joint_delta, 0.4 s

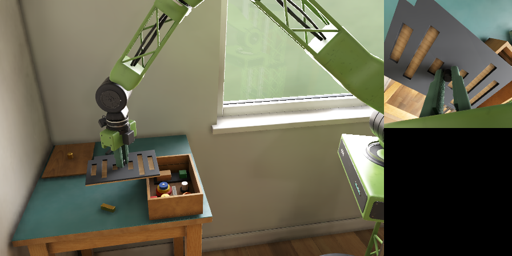R joints -12 46 98 0 36 27, 882 172 128, 0 0 -100, -26 -97 0, 15. Torso joints 669. Base. Camera 494 939 681, 19 -87 -45, -98 -21 0

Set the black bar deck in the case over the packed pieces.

R505476550501477323486 B500500500
